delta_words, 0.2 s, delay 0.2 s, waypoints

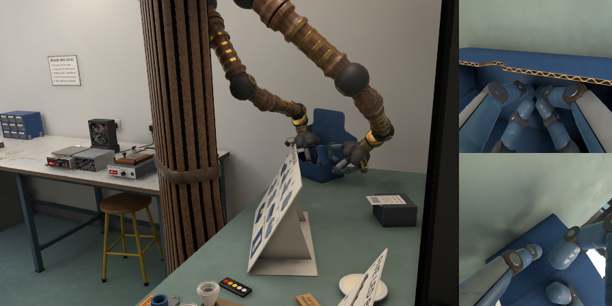R 437 580 1675, -57 71 42, -55 -71 45, 15, tips 0 0 179, 34 0 132, 0 34 131, -100 0 179. L 360 605 1799, 18 94 -28, -95 24 18, 8, tips 0 13 178, 15 0 178, 0 -15 179, -13 1 178. Base. Camera 629, -1 27 96, 100 5 0

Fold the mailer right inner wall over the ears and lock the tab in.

R left 2 down 12 away 2 tipnear 1 tipright 12 open 1t500501500i499500500m500500500r500500500 L left 1 down 10 ccw 1 open 14t500510505i500500500m500500500r493501503 B500500500
